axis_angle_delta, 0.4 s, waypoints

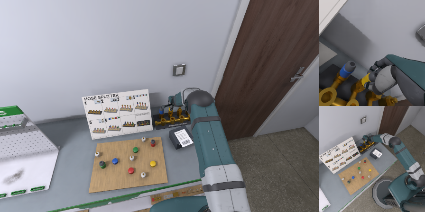R 780 76 110, 8 4 -100, 100 4 8, 21, tips 14 29 124, 23 65 125, 3 65 125. Base. Camera 20 172 928, 69 -1 -73, -2 -100 0

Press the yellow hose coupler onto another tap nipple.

position: 0.0 0.0 -0.8; rotation: 0.03 -1.00 0.03 0.1; gripper: 0.6; thumb: 0.3 3.8 -1.8; index: -0.3 -2.3 -0.9; middle: 0.2 -2.0 -1.0
base: 0.0 0.0 0.0
